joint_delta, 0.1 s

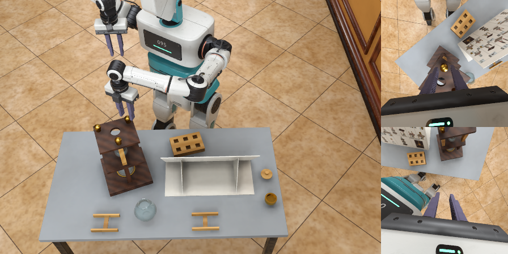R joints 145 39 -99 113 -41 98 40, 291 -140 505, 0 0 -100, 56 -83 0, 32. L joints 103 15 -83 81 -79 102 -106, 475 41 383, 0 0 -100, -12 99 0, 40. Torso joints 398. Base. Camera 1207 873 1655, -51 -35 -79, -55 84 -2

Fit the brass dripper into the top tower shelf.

R500498500498500500500500 L558513467477553501498536 B500500500
